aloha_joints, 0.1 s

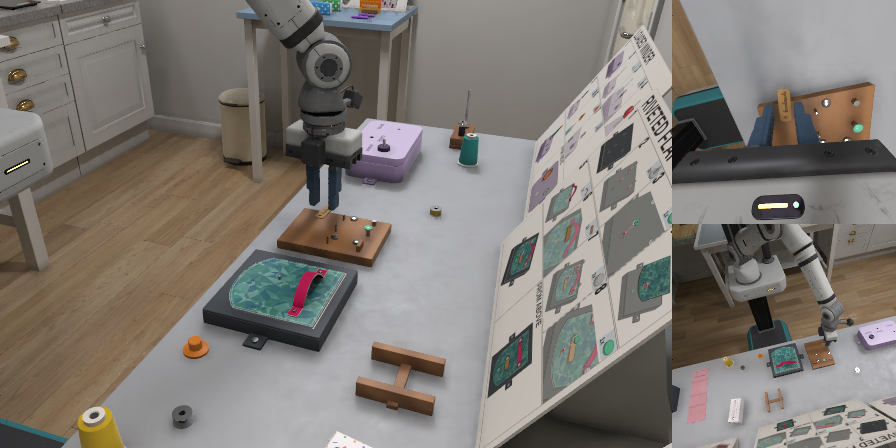R joints -31 53 89 1 37 129, 578 308 39, 1 1 -100, 99 -16 0, 24. Torso joints 612. Camera 845 -495 472, -25 83 -49, 95 30 2
[-0.533, 0.927, 1.554, 0.014, 0.648, 2.249, 0.21, 0.612]

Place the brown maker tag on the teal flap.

[-0.533, 0.947, 1.548, 0.015, 0.634, 2.249, 0.21, 0.612]
